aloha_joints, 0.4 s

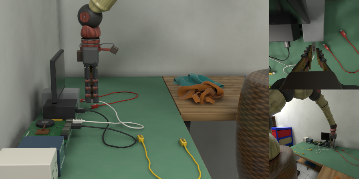R joints -22 37 27 73 0 43 -24, 652 255 62, 0 0 -100, 72 -70 0, 15. Torso joints 246. Base. Camera -336 1111 432, 65 -71 -26, -74 -68 0
[-0.388, 0.643, 0.472, 1.276, -0.001, 0.746, -0.411, 0.12, 0.246, 0.000, 0.000, 0.000]

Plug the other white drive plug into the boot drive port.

[-0.399, 0.688, 0.445, 1.225, -0.014, 0.804, -0.400, 0.00, 0.246, 0.000, 0.000, 0.000]
